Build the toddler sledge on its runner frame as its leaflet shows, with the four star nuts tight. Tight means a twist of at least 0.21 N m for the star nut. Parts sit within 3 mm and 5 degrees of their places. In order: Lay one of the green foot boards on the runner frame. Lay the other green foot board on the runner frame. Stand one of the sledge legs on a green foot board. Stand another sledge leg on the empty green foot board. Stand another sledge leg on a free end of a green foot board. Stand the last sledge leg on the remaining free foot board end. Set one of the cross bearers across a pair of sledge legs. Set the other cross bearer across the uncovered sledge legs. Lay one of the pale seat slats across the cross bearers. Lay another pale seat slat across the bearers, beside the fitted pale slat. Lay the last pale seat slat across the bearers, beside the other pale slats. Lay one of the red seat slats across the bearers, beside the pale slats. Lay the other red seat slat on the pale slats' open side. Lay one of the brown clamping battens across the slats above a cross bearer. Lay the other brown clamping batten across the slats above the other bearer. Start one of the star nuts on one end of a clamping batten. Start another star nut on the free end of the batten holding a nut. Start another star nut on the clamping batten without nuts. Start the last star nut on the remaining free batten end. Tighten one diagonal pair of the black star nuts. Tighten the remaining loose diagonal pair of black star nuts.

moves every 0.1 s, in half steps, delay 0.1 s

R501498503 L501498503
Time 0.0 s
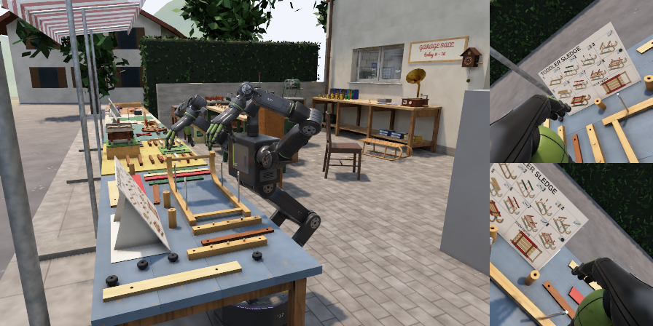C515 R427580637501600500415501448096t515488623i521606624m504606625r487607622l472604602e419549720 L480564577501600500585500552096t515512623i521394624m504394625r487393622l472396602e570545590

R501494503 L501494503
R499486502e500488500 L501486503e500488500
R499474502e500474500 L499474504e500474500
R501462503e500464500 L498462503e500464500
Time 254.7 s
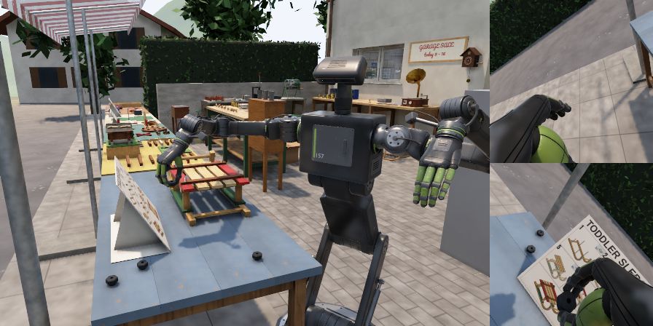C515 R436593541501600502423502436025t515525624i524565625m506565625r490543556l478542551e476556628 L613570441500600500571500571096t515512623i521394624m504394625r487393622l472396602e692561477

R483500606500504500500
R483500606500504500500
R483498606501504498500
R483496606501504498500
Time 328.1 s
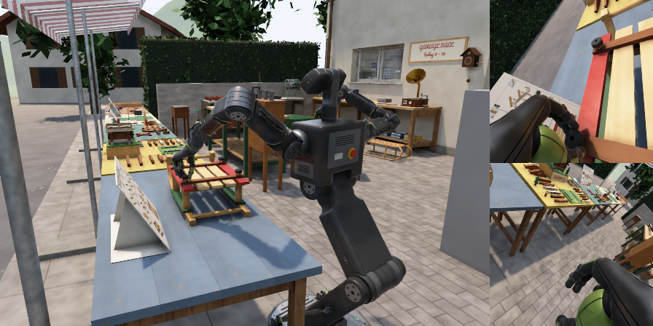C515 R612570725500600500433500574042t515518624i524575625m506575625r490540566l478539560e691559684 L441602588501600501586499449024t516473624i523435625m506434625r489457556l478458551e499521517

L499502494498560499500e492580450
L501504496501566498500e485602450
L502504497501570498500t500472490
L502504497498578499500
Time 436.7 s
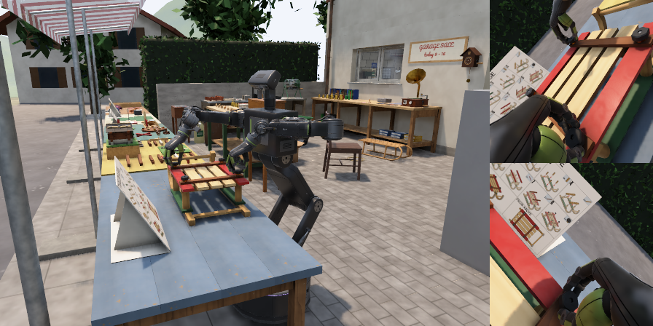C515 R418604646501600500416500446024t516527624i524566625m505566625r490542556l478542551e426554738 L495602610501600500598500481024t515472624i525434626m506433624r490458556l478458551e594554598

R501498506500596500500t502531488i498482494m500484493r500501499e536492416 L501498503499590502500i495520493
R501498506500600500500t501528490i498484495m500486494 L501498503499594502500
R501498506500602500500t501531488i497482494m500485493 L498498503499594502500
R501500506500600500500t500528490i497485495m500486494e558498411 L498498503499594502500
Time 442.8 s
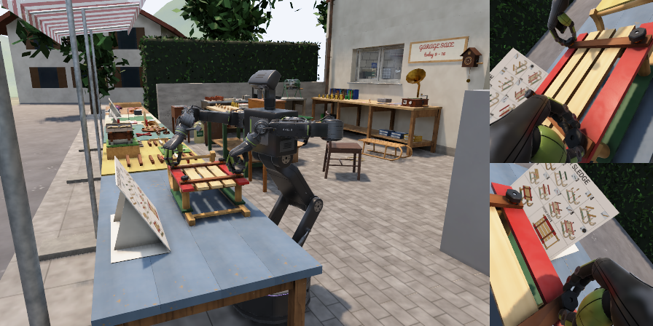C515 R418604646500600500432501427024t515527624i525566625m505567625r490541557l479541552e425553742 L495602610501600500598499479024t515473624i525435626m506432625r491459557l479459551e594554597

R499498504499598502500e531488420 L499498502499576502500t504464485i496521492m499517493r499499499
R499498504499600502500 L499496504499576502500t504464484i496522492r500498499
R499498504500600500500e545498413 L498496503499576502500
R499498504498598499500 L498496503500576500500e436490489
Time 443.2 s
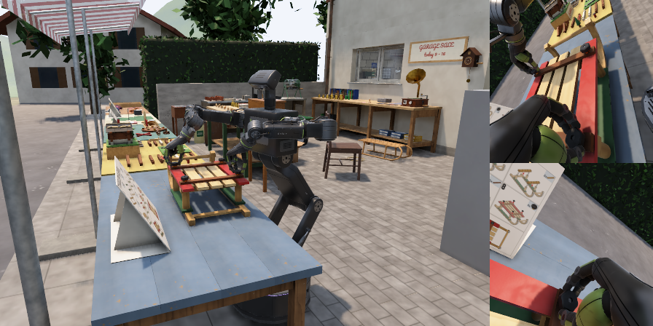C515 R418604646500600500400500491024t515527624i525565625m505566625r490542556l478542551e431551725 L495602610500600500572500431024t516472624i526435626m506433625r490458556l478458551e585554595

R500498507500598500500 L498496503500574500500
R500498507500596500500e563514415 L498496503499574502500
R501498506500570500500 L498496506499554502500
L498496506498524499500
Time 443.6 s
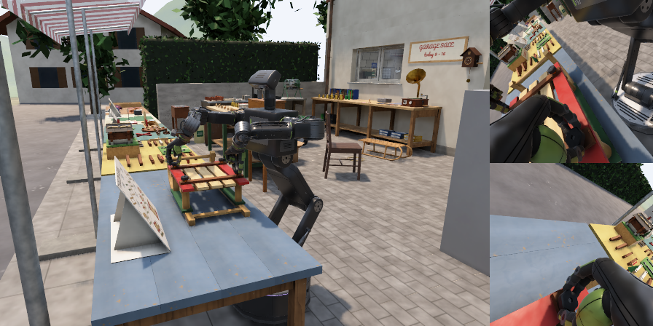C515 R417604646500600500420500560024t515527624i525565625m505566625r490542556l478542551e442553708 L495602610500600500525501403023t516472624i526435626m505433625r490457556l478458551e572553593

R503498507500506500500
Li494522491
Rt503533487i496483494m500483493r500501500 Lt503467486i495520492m500514494
Rt501515496i498492498m500492497 Lt501484496i498509498m500506498
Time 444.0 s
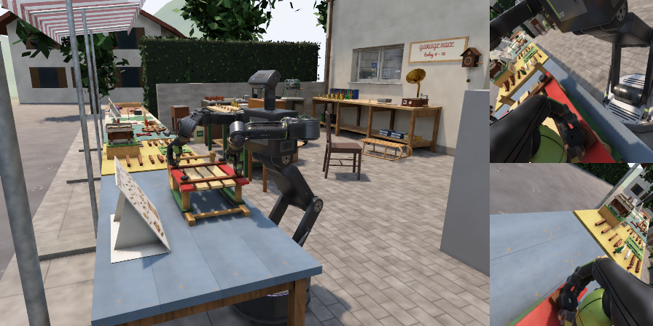C515 R417604646500600500429500571024t515527624i525565625m505566625r490542556l478542551e445554705 L495602610500600500514500401023t516473624i526435626m505434625r490457556l478458551e569553593

R501498506500496500500t500499500i501500500m500501500r500499500 L499498504499498502500t500501500i501500500m500499500
Rt500498500i501502500m500503500r500499500 Lt500502500i501497500m500497500
R502498504500496500500t500496500i500504500m500505500 L502500504498496499500t500503500i500495500m500495500
R502500504500496500500t499494500i499508500m500508500r500499502l500499501 Lt499507499i500489499m500491500r500501502l500501501
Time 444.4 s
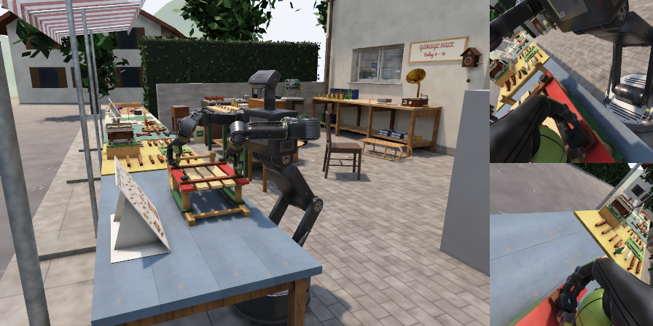C515 R417604646500600500429500570029t516524624i525567625m506568625r490542556l478542551e445554705 L495602610499600500515501401028t516476625i527434626m505432625r490457556l478458551e569553593

R501500503499494502500t499494500i499506500m500505500r500499506l501498505 L502498501500496500500i498492499m500495500r500502506l501502505
R501498503499478502500t499497500r500499505l500499504 L502498501500480500500t499504500i498496499r500501504l500502504
R501498503500456500500t499500500l500499503 L501498503500458500500t499500500i498500500m501501500r500503504l501502504e534494503
R502496504501432498500t500502500r500500502l501498503 L502498504498436499500i499501500r500502504l501502503
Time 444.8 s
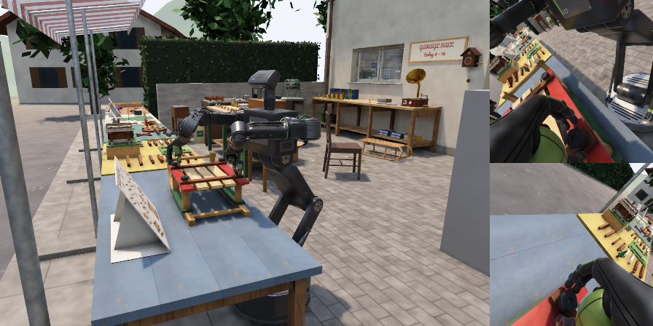C515 R417604646499600500423500564041t515518624i524574625m506574625r490541561l478540555e443553707 L495602610500600500522500402042t516482624i525425625m506426625r490459560l479460554e571553593

R501496506500414500500r500500502l501498503e453480567 L502496504500420500500t500498500
R501498506500404500500m501500500r500500502 L502496504500410500500l500500502
R501498503500400500500r500500502l500500502 L499496504500408500500r500500502
R501498503500404500500r500500502e463498578 L499498504501412498500
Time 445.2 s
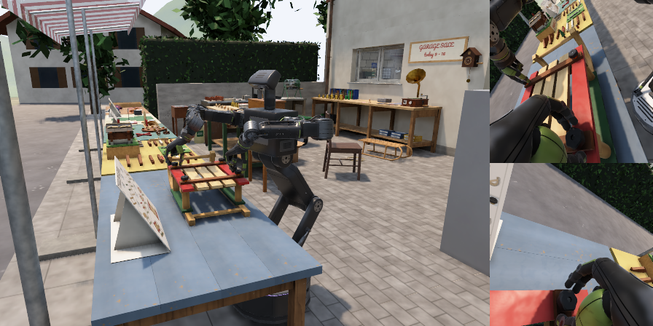C515 R418604646500600500400500509039t515520624i524574625m506574625r490540563l479538558e433550721 L495602610500600500571499429040t515480624i524426625m507426625r490461564l479462558e585553595

R501498503500408500500r500500502l500501501 L499498504503414499500r500499501l500499501
R499498502501410498500 L499496504502416501500r500499501
R499498502499412497500r500500501 L501496503500418500500l500500501
R499498502498414499500e484518554 L501498503500420500500e494486501
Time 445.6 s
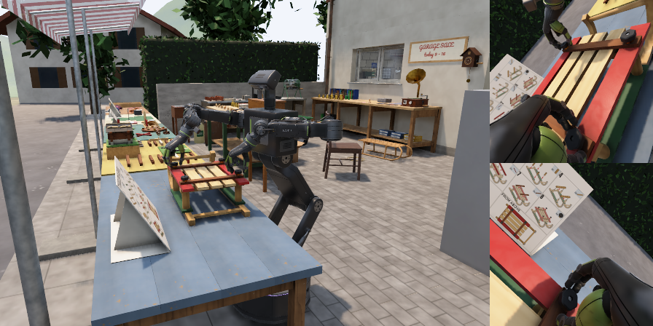C515 R418604646500600501418500443039t515520624i524574625m507574625r490540565l478539559e426551737 L495602611500600500599500486039t515480624i524426625m507426625r490460566l479461559e594555598

R501498503498416499500 L498498503501418498500
R498498503498416499500 L498496503501418498500
R498498503498416499500 L499498502500420500500
R499498502500418500500 L499498502498422499500e434460490
